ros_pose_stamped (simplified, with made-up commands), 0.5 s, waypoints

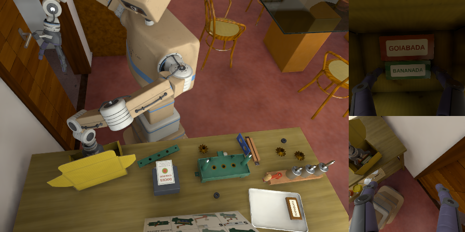R 457 -124 361, 41 23 -88, 50 -87 0, 126, tips 0 -74 146, 0 74 147. L 461 274 23, 3 18 -98, 99 -16 0, 111, tips 0 64 146, 0 -63 147. Base. Camera 385 782 1047, -32 -47 -82, -86 51 5
right_pose: {position: {x: 0.4574, y: -0.1237, z: 0.3609}, orientation: {x: -0.937, y: -0.249, z: -0.235, w: 0.063}}
right_gripper: {position: 0.1261}
right_thumb: {thumb_x: 0.0000, thumb_y: -0.0744, thumb_z: 0.1461}
right_index: {index_x: 0.0000, index_y: 0.0737, index_z: 0.1467}
left_pose: {position: {x: 0.4606, y: 0.2738, z: 0.0228}, orientation: {x: -0.758, y: -0.646, z: -0.069, w: 0.058}}
left_gripper: {position: 0.1108}
left_thumb: {thumb_x: 0.0000, thumb_y: 0.0642, thumb_z: 0.1462}
left_index: {index_x: 0.0000, index_y: -0.0631, index_z: 0.1465}
base: {forward: 0.0000, left: 0.0000, turn_left: 0.000}

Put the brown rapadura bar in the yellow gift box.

right_pose: {position: {x: 0.4572, y: -0.1235, z: 0.3610}, orientation: {x: -0.937, y: -0.249, z: -0.235, w: 0.062}}
left_pose: {position: {x: 0.4370, y: 0.2779, z: 0.1716}, orientation: {x: -0.721, y: -0.683, z: -0.111, w: 0.014}}
left_gripper: {position: 0.1112}
left_thumb: {thumb_x: 0.0000, thumb_y: 0.0641, thumb_z: 0.1462}
left_index: {index_x: 0.0000, index_y: -0.0635, index_z: 0.1464}
base: {forward: 0.0001, left: -0.0001, turn_left: 0.000}
